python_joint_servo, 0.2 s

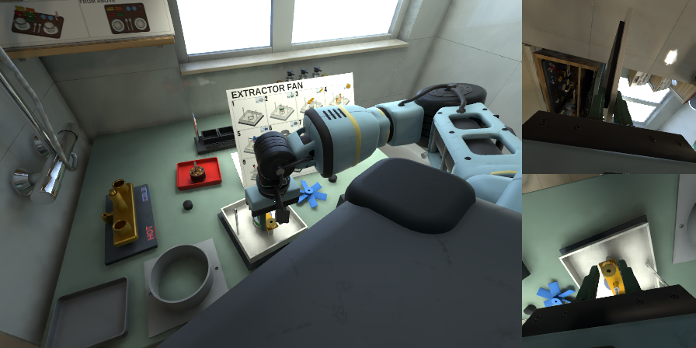R joints 93 65 -99 126 -102 79 78, 346 -288 68, 0 0 -100, 28 96 0, 36. L joints 45 86 -124 109 -115 -79 -110, 211 388 24, 87 -50 0, 0 1 100, 16. Torso joints 506. Base. Head -39 43. Camera 92 -52 556, 57 -46 -69, -63 -78 0
right.servo_j([1.619, 1.130, -1.735, 2.192, -1.780, 1.376, 1.369])
right.gripper.move(0.036)
left.servo_j([0.789, 1.495, -2.165, 1.906, -2.010, -1.379, -1.915])
left.gripper.move(0.016)
torso.move(0.506)
base.move(0.000, 0.000, 0.000)
head.move(-0.678, 0.757)

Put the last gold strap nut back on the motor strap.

right.servo_j([1.625, 1.127, -1.749, 2.189, -1.780, 1.371, 0.890])
left.servo_j([0.786, 1.490, -2.167, 1.901, -2.008, -1.385, -1.915])
left.gripper.move(0.000)
torso.move(0.507)
